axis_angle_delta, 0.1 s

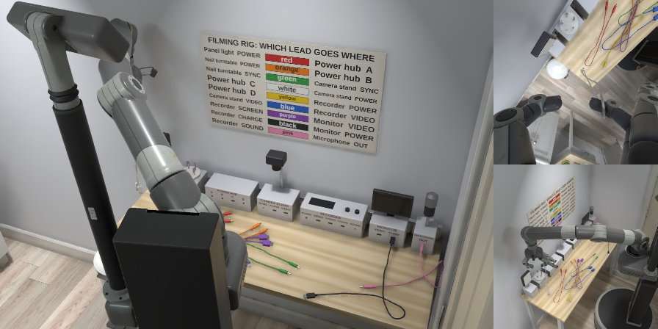R 658 382 419, -6 6 -100, -91 -41 4, 45, tips 0 -35 158, 30 116 164, 0 33 160, -30 125 157. Base. Camera -809 -318 1312, 79 17 -59, 16 -99 -6

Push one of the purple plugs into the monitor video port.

position: 0.6 2.4 0.9; rotation: 0.13 0.05 0.99 3.8; gripper: 4.4; thumb: 0.0 0.0 0.0; index: 0.0 0.5 -0.4; middle: 0.0 0.0 0.0; ring: 0.0 -0.1 0.0
base: 0.0 0.0 0.0
